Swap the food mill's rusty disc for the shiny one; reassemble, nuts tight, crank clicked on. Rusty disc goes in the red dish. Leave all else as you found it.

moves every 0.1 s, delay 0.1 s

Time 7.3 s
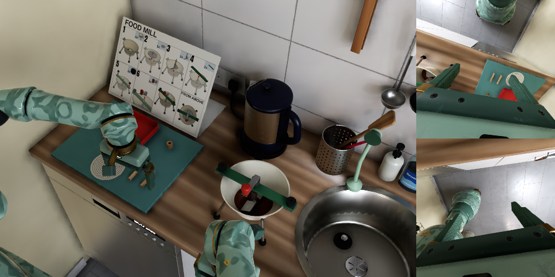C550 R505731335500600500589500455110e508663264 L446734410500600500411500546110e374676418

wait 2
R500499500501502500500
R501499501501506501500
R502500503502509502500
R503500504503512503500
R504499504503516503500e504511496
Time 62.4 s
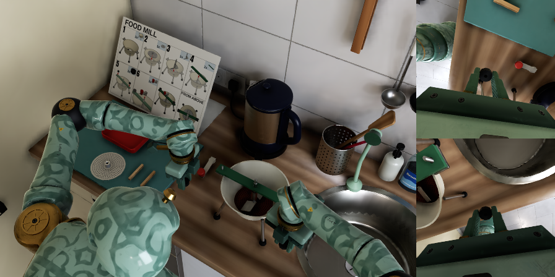C550 R544772380500600500575500433027e579697319 L478772431500600500548500588026e407708443

R500551498 L498549499500501500500
R500545499 L499543499
R500539499 L499537499
R500527499 L499526499
R500516499 L500515500
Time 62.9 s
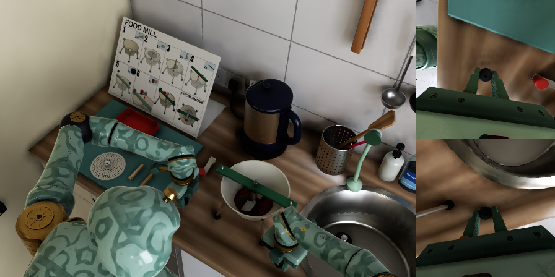C550 R544796379500600500575500433027e580710324 L477795431500600500549501587026e408722443

R500506500 L500506500
hold
hold
R500503499500500500513 L499501499500500501514
hold
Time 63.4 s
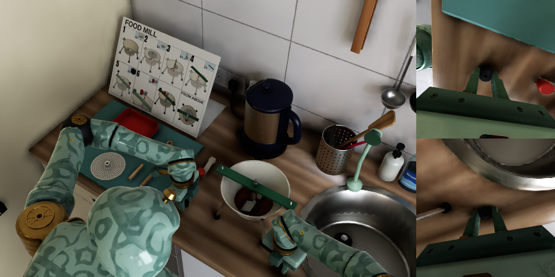C550 R544798379500600500575500433027e580712325 L477798431500600500549500587026e408724443

hold
hold
hold
hold
hold
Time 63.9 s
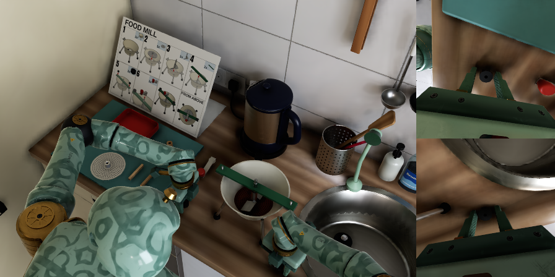C550 R544799379500600500575500433040e580713325 L477798431499600500549500587040e408724443

hold
R500493500 L500492500
R500482500 L500479500
R504469498 L500464500
R511457495 L500453499
R518450493500500500497 L500447499
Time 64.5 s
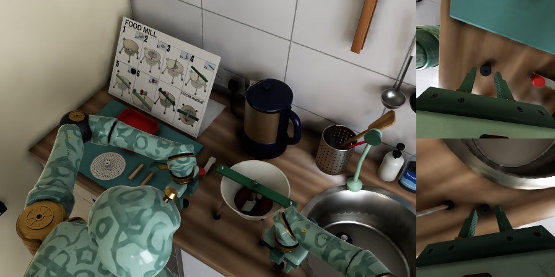C550 R545792379500600500575500433040e581709322 L477789431500600500549500587040e407719443

R523446492 L501445500
R523448491 L505446499
R523449491 L514446498e513467495
R519457492499500500497 L530456497500501500503
R515469494 L548472495500502500500
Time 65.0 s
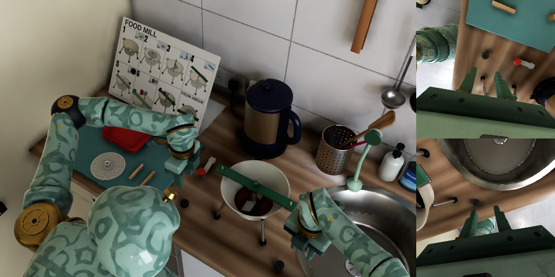C550 R556765375500600501574500433037e581695308 L479761430500600500549500587040e408703442

R509482496 L561488494500503500500
R504492499 L567496494500503500500
L567499494500503499504
L565500494
L555502494501502499500
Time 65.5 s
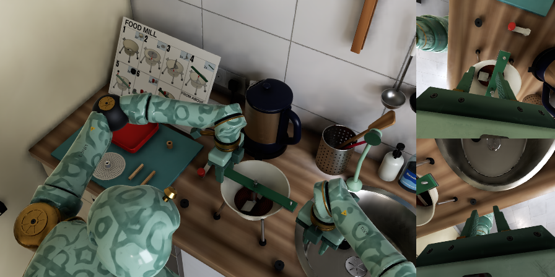C550 R561756374500600500574500433034e581692304 L511753428499600499554501584047e439698434

L539505495501502499500
L522505498
R499499500 L509503500
hold
hold
